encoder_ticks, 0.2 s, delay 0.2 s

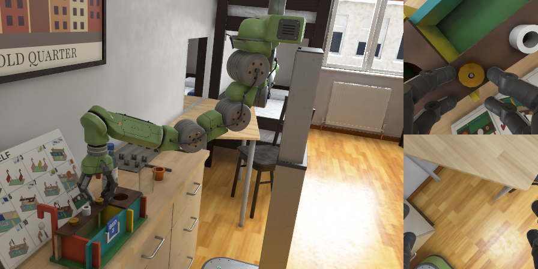R joints 91 -6 96 15 54 -107 81, 161 -721 225, 34 -28 -90, -71 -71 -5, 126, tips 18 -74 147, 18 74 147, -18 74 147, -18 -74 147. L joints 40 13 41 55 53 -139 -118, 460 516 114, 0 0 -100, 65 76 0, 32, tips 19 25 147, 18 -24 146, -18 -24 147, -18 24 146. Torso joints 758. Base. Camera -92 1393 686, 24 -92 -32, -96 -28 9
3082,1975,3143,2221,2667,832,2972,126,18,-74,147,18,74,147,-18,74,147,-18,-74,147,2502,2195,2511,2671,2650,467,709,32,19,25,147,18,-24,146,-18,-24,147,-18,24,146,758,0,0,2048

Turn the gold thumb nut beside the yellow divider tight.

3082,1977,3144,2221,2669,828,2974,126,18,-74,147,18,74,147,-18,74,147,-18,-74,147,2504,2203,2534,2628,2636,485,900,32,19,24,147,18,-24,147,-18,-23,146,-18,24,146,756,0,0,2048
